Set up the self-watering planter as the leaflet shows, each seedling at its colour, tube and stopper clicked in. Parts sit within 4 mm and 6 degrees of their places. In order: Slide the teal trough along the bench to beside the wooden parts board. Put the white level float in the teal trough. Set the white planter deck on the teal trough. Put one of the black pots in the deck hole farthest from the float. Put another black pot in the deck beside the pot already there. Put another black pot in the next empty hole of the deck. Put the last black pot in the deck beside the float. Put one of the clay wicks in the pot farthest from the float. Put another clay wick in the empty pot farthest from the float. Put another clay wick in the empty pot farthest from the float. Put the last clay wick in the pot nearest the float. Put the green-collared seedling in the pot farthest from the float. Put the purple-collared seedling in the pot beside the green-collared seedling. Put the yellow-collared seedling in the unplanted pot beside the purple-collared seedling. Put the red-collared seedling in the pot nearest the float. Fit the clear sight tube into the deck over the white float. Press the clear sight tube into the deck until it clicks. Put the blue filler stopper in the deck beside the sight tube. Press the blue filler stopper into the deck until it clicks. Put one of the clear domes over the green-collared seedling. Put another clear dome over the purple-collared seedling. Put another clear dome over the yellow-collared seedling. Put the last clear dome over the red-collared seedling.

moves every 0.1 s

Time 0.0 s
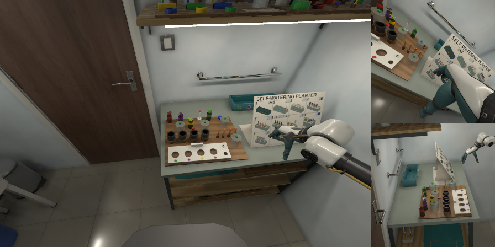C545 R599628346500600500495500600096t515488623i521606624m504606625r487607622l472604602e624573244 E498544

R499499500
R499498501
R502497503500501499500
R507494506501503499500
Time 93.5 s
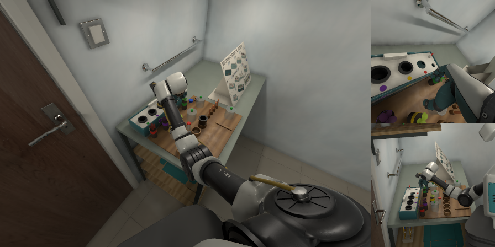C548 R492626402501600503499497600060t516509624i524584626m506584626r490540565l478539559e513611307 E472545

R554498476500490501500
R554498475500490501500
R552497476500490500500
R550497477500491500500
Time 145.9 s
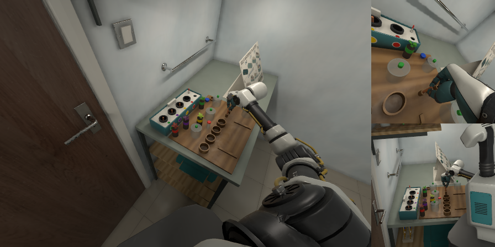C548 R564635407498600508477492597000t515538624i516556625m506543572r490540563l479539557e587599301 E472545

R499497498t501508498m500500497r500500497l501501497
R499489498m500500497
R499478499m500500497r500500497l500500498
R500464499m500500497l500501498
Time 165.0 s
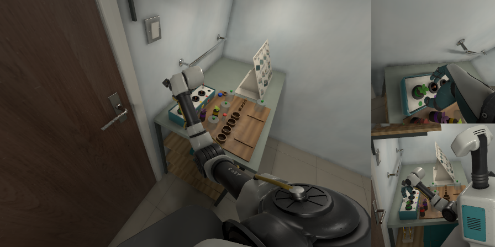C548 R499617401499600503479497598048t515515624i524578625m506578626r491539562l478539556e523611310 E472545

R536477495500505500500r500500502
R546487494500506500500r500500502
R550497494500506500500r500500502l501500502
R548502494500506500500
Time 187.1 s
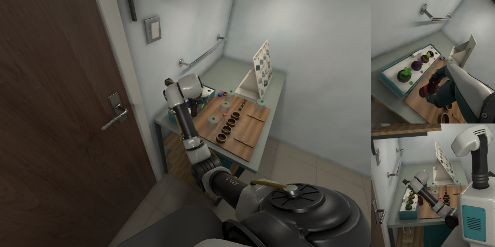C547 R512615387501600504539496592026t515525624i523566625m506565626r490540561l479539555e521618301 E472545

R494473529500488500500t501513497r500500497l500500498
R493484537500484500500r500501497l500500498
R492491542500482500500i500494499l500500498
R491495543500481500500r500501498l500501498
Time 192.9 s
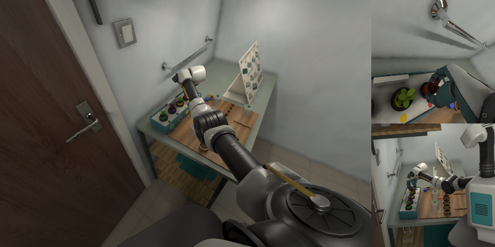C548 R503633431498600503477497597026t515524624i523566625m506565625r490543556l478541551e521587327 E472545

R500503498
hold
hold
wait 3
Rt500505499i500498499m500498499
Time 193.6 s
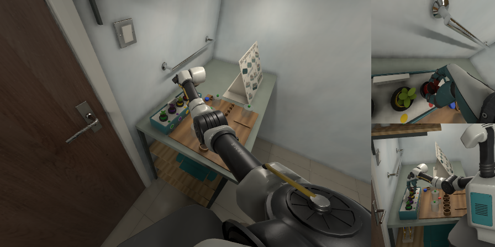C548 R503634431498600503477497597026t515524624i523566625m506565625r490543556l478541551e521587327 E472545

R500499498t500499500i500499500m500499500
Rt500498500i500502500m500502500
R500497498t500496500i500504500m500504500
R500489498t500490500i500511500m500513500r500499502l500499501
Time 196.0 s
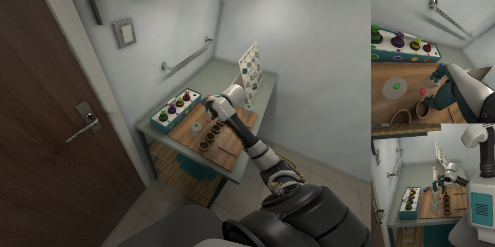C548 R534628385498600505477495597048t515515624i524578625m506578626r490540566l478539559e578612295 E472545

R499506499
hold
hold
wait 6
R499498500
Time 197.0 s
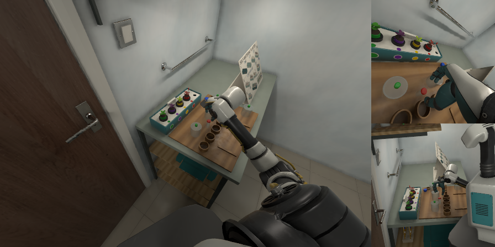C547 R533629385498600505477495597048t515515624i524578625m506578626r490540566l478539559e577613294 E472545

hold
hold
hold
R499504499t500505500i500495500m500494500
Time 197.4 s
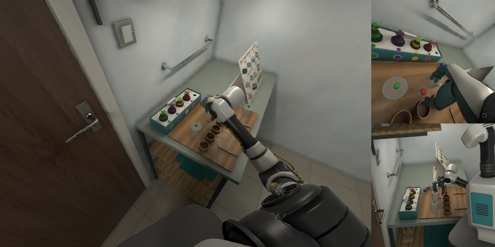C547 R533629385498600505477495597048t515515624i524578625m506578626r490540566l478539559e577613295 E472545

R499511500501500499500
R499519500t500505500i500495500m500494500
R499521500t500501500i500500501m500499500
R499519499t501511498i500495499m500494498r500500499l501500499
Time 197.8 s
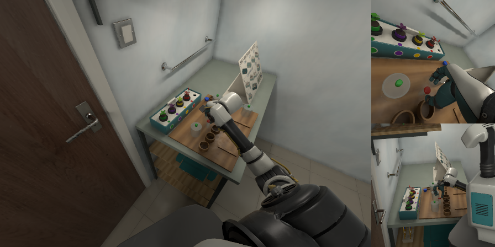C547 R533636386499600505477494597037t515520625i524573626m506572626r490540566l478539559e574616292 E472545

R499515499t500503500i500498500m500499500r500500499l501500501
Rt501511498i499493499m500494499r500500498l500500499
R500502499t499497501i500501501m500502501r500500501l500500501
Ri500501500r500500501
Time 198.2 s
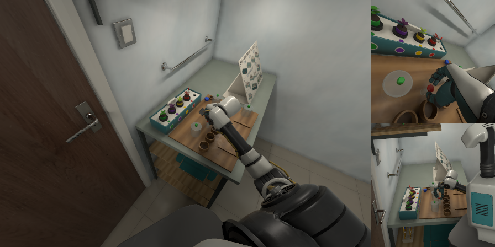C547 R533640386499600506477494597025t516528623i523568625m506568625r490540565l479539559e573618291 E472545

Rr500500501
hold
Rt500499500
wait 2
Rt500506500i500496500m500495500
R498499498
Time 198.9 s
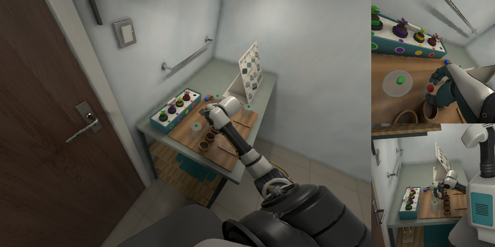C547 R533640386499600506477494597028t515526625i523569625m506568626r490540566l479539560e573618290 E472545

Ri500496500m500494500
Rt500505500i500496500m500494500
Rt500504500i500496500m500495500
Rt500504500i500496500m500494500
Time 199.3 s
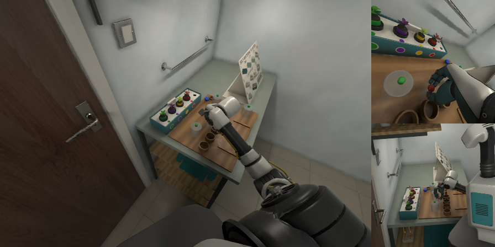C547 R533640385499600506477494597018t515531625i523564625m506563626r490540566l479539560e573618290 E472545

Rt500500499i500495500m500499499
R500497499
R500490499i500495500
R499480499t500506499i500499499m500497499
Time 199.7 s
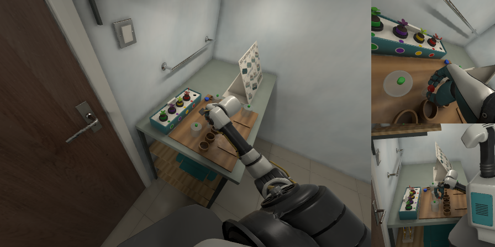C547 R533639385499600505477494597017t515529624i524560626m506562625r490540566l479539560e573618291 E472545

R499466500t501515496i499496498m500493498r500500497l500500498
R499456500t502518495i499495497m500492497l501500497
R498449503500501500500t502516496i499494498r500500497
R497452508t501514496m500492497r500500497l501501497
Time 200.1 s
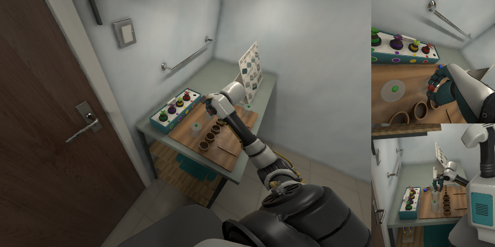C547 R533622386499600506478494597014t516532624i524561625m506561625r490540563l479539557e575612297 E472545

R493461520500504500500i499493498r500500497
R490473532500506500500r500500497l500500498
R485485543499508500500t501515495m499491496r500500497l500500498
R484492549500508500500t501517495i498492498m499490496l500500498
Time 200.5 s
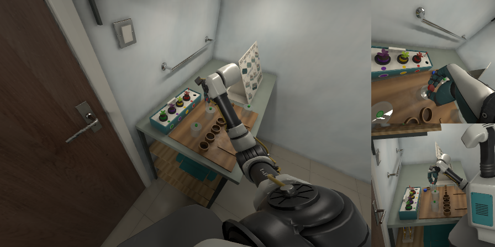C548 R529613400499600505486495599014t516532624i524560625m506561625r490540560l479540554e559611309 E472545

R483496551500509500500t501519493i498491497m499489495r500501497l500501498
R484497551501509499500t501520493l500501498
R484497548501509499500
R486497543501508499500r500501499l500501499
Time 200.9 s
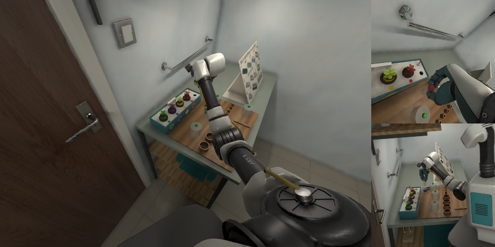C548 R523612419500600504497496600013t516532624i524560625m506561625r490541557l478541552e537601321 E472545

R489498533501506500500
R492498522501504500500
R496499511r499501499
hold
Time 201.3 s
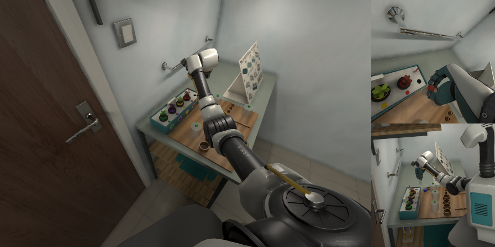C548 R520612427500600504502496600013t516532624i524560625m506561625r490542556l478542551e529592326 E472545

hold
hold
hold
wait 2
B503500500
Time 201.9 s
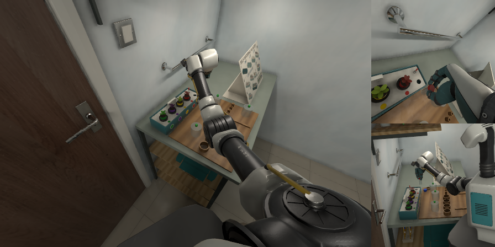C548 R520612428500600505502495600013t516532624i524560625m506561625r490542556l478542551e529592326 E472545

B510501500
B520503499
B530504499
B536505499
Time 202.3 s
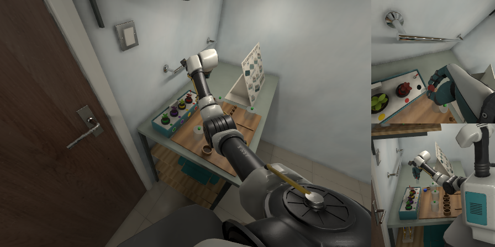C547 R519611428500600505502495600013t516532624i524560625m506561625r490542556l478542551e529592326 E472545

B539505499
B537505499
B532504499
B524503499
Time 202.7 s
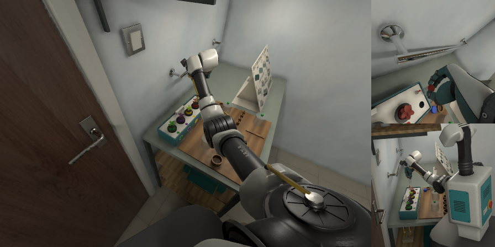C548 R520612427500600504502496600013t516532624i524560625m506561625r490542556l478542551e530592324 E472545

B513501499
R502496496501500500500
hold
R500497497
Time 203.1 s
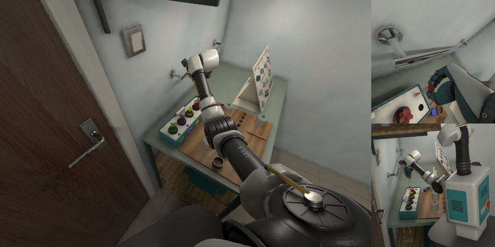C548 R521611427500600505502495600013t516532624i524560625m506561625r490542556l478542551e529593326 E472545

hold
hold
hold
Rt500519493m500489495r500501500
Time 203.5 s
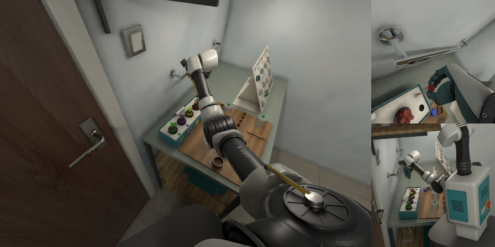C548 R520612427500600505502495600013t516532624i524560625m506561625r490542556l478542551e529592326 E472545

hold
hold
hold
hold
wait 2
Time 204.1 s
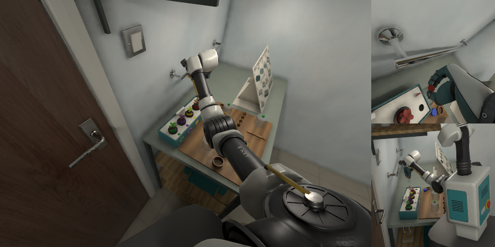C548 R520612427500600505502495600013t515532624i524560625m506561625r490543556l478542551e529592326 E472545

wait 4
R500498497
hold
hold
hold
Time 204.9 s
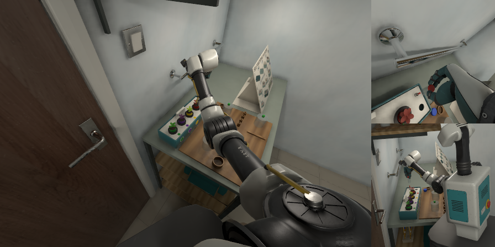C548 R520612427500600505502495600013t515532624i524560625m506561625r490543556l478542551e529593326 E472545

R499503498499500501500
R498509497498500501500
R498512497
R498511498
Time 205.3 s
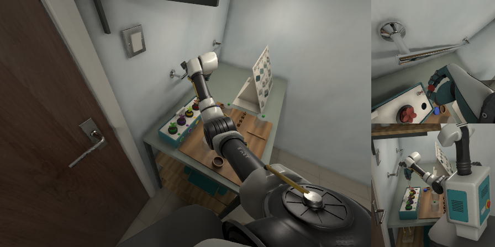C548 R520616427499600503502497600013t515532624i524560625m506561625r490543556l478542551e529593325 E472545

R499509499
R500509498501500501500
R503512495504500503500
R506515492507500506500m500488494
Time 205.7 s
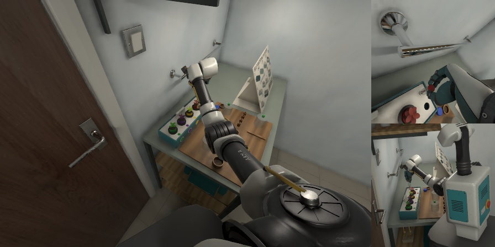C548 R520621426497600506502494600013t515532624i524560625m506561625r490543556l478542551e531596324 E472545

R506513492507500506500
R504509494505500505500
R501504497503500503500
R500503498t501517495i499494498m499490496r500500499
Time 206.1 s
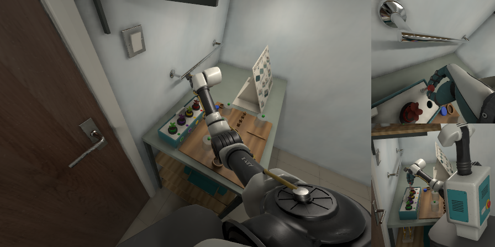C548 R521625425491599512503488599013t515532624i524560625m507560625r490543556l478542551e537604319 E472545

R500501498504500504500t500514496i499495498m499491496
R502501496507500507500
R504502495508500508500t501516495i499494498m499490496
R503502496507500507500t501519494i499493498m499490495
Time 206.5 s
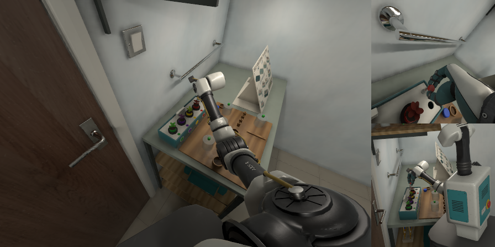C547 R522625425483596521504480598014t515532624i524560625m506560625r490543556l478542551e542608316 E472545

R501501497506500506500t502521493i498492498m499489495
R499501499503500503500
R496500503497500497500i498492497
R493499506490500491500
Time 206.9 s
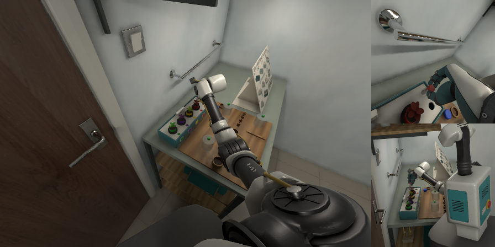C547 R521625425482596521504479598013t515532624i523559625m505560624r490543556l478542551e543609315 E472545

R491499507487500488500
R491500506487500488500
R493502503490500490500
R496503501492500492500
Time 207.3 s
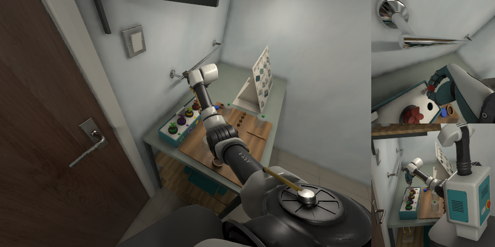C547 R520625427496600507502493600013t515532624i523559625m505560624r490543556l478542551e532599322 E472545

R498503499495500495500
hold
hold
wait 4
R499495498
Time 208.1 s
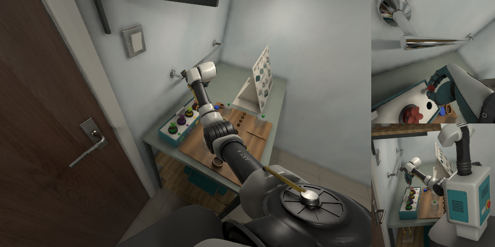C547 R520625427499600504502496600013t515532624i523559625m505560624r490543556l478542551e530596324 E472545

R499486498
R499476498
R500470498
R500471497
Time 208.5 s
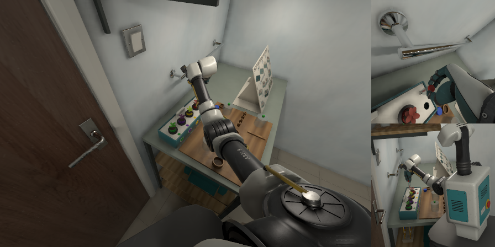C548 R519618427499600503502497600013t515532624i523559625m505560624r490543556l478542551e529594324 E472545

R500475498
R500485499
R500493499t500520493m500489495
hold
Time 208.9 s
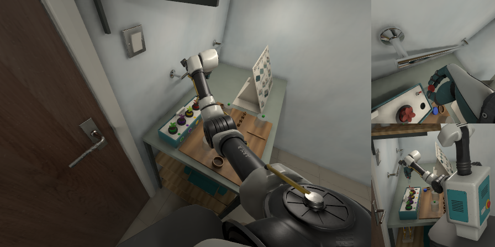C548 R520612427499600503502497600013t515532624i523559625m505560624r490543556l478542551e529592326 E472545

hold
hold
hold
hold
R499504500499500501500
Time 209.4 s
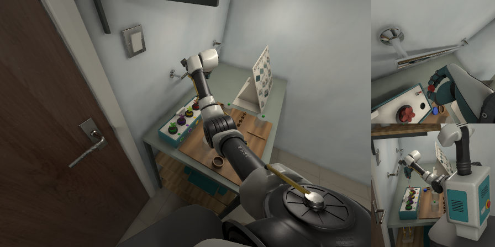C548 R520612427499600503502497600013t515532624i523559625m506560624r490543556l478542551e529592326 E472545

R499510502498500502500
R500512501
R500511500
R500510498
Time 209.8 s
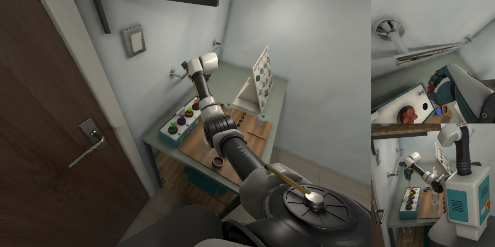C548 R519617428497600501502499600013t515532624i523559625m506560624r490543556l478542551e529592326 E472545

R500509498501500501500
R503511495504500503500
R506514493507500506500
R506514492507500506500
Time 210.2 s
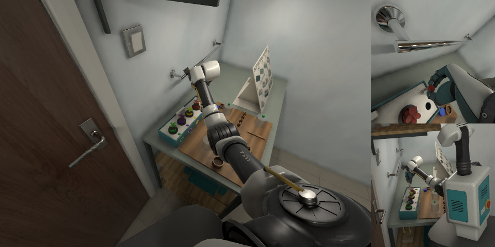C548 R521623426492599507502493600013t515532624i523559625m506560624r490543556l478542551e533598323 E472545

R503509494505500505500
R500504497
R500503498501500502500
R501502497504500504500
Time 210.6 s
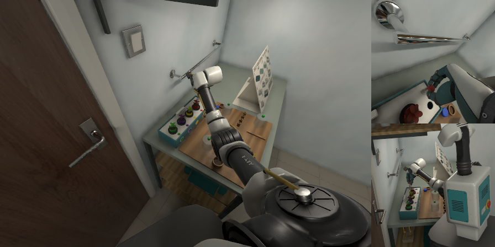C548 R521625426488599511503489599013t515532624i523559625m506560624r490543556l478542551e536602320 E472545

R503503495507500506500
R503503495508500508500
R502503496507500507500
R500503497505500506500
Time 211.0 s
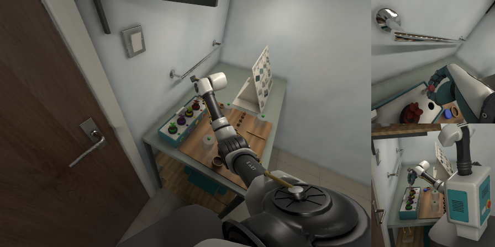C547 R522625425479596521504480598013t515532624i523559625m506560624r490543556l478542551e543607316 E472545

R499502499503500503500
R496502503497500497500
R493499506491500491500
R491498506488500488500
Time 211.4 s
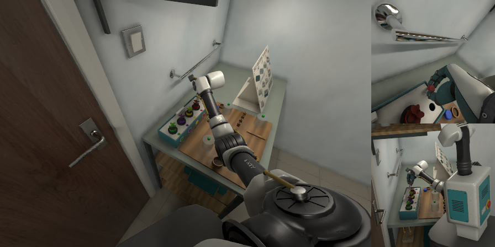C548 R521626427484598514503486599013t515532624i523559625m506560624r490543556l478542551e540606318 E472545

R492498505488500488500
R495499503490500490500
R498499501493500493500
R499499500496500496500
